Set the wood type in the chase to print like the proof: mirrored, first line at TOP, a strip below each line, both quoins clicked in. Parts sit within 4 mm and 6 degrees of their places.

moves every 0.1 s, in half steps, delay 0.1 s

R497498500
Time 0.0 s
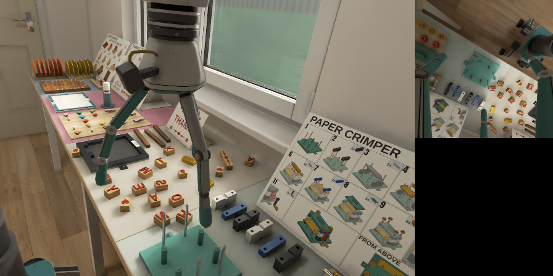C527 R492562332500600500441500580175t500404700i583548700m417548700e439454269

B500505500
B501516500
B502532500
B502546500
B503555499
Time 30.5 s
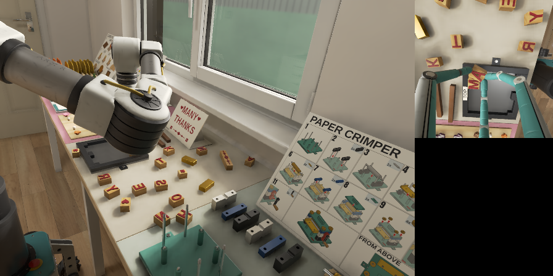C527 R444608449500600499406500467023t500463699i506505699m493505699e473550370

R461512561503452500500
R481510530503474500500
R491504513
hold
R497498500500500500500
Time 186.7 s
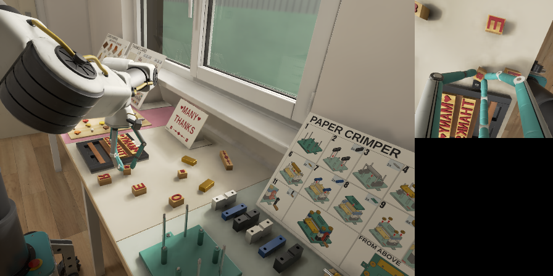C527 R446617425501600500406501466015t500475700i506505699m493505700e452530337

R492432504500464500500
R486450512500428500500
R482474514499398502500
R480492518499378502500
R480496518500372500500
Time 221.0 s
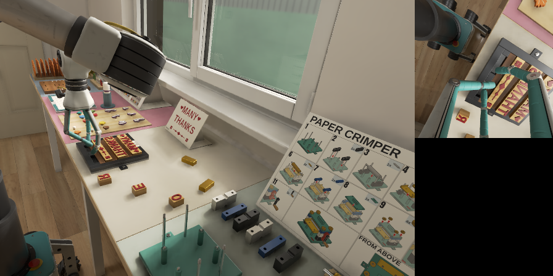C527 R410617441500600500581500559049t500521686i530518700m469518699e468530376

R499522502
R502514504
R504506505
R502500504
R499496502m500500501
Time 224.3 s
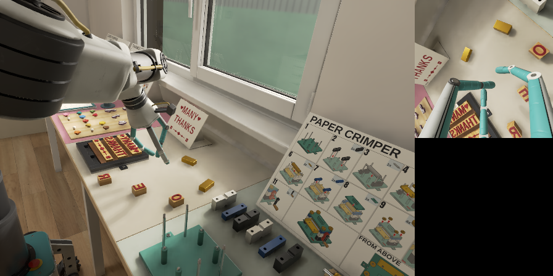C527 R481604423537587533435549442049t500521686i531518699m469517700e458519315

R591498487506626477500e523580601
R593498488502626477500e524584628
R591502489498626476500e531562648
R585516492494618478500e537528660
R576530493491604481500e540496657
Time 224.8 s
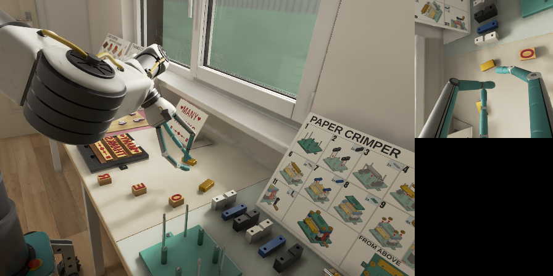C527 R504604417561578486424562518049t500521686i531518699m469517700e464533342

R552540496492570487500e529484617
R527542497495536494500e517486569
R505532496e507492527
hold
hold
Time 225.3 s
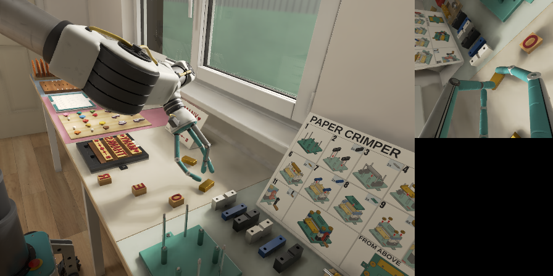C527 R513612414555573459441568543049t500521686i531518699m469517700e468531358

hold
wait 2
Rt500508494i504502500m496503500
Rt500519486
Rt500519485
Rt500517484
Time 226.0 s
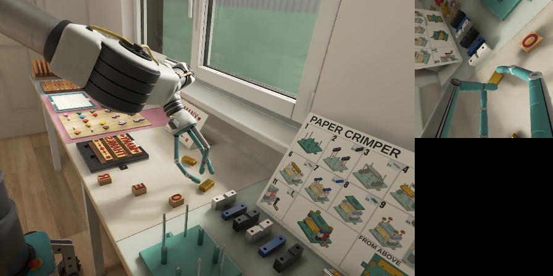C527 R513612414555573460440568543064t500536675i534520699m466520700e468531358

Rt500513485
Rt500510486
hold
hold
hold
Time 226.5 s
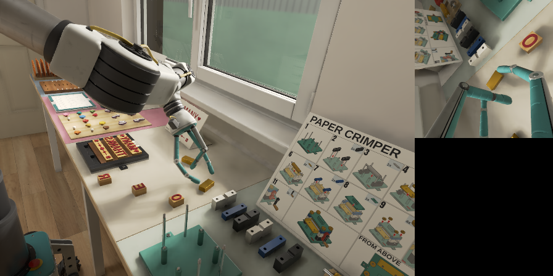C527 R513612414555573460440568543076t500553654i535520699m465520700e468531358

R498514503501500498500e501498506
R498530503e502496514
R498540503e503496517
R499534502e502498514
R497520500
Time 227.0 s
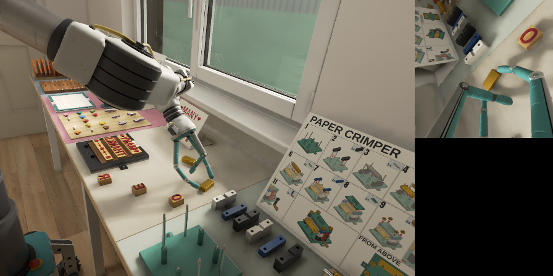C527 R513619415555573460441568543076t500553654i535520699m465520700e468530361

hold
hold
R497498500
hold
Ri494497500m506497500
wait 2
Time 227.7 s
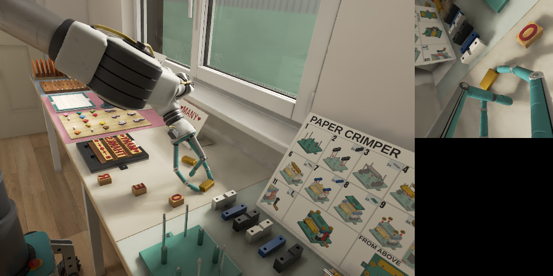C527 R513620415555573460441568543072t500553654i532519700m468519700e468530361

Rm503498500
Ri497498500m504497499
Ri495497500m505496499
Ri494497500m506496498
Ri493497499m506497498
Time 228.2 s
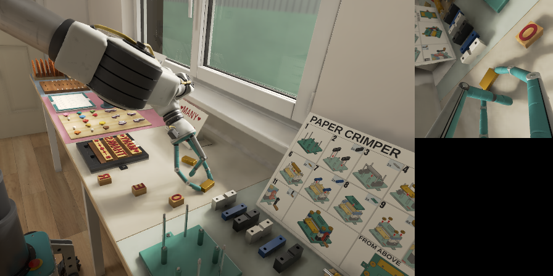C527 R513620415555573460441568543068t500553654i530516700m470516700e468530361

Ri492498498m507499498
Ri491499498m507501499
hold
hold
hold
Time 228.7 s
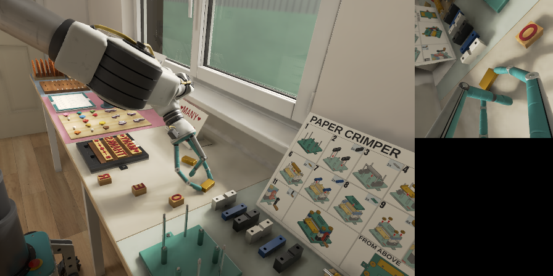C527 R513620415555573460441568543067t500553654i529516700m470517699e468530361

hold
R497494500
hold
hold
hold
R499476502e508480499
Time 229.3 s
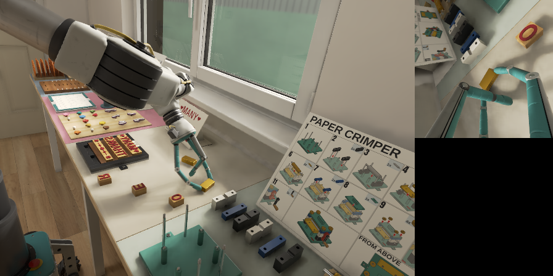C527 R513620415555573460441568543067t500553654i529516700m470517699e468530361

R499454502e517460500
R499432502e524438500
R490426500500498503500e523436489
R462430505509486511500
R427444512517470524500
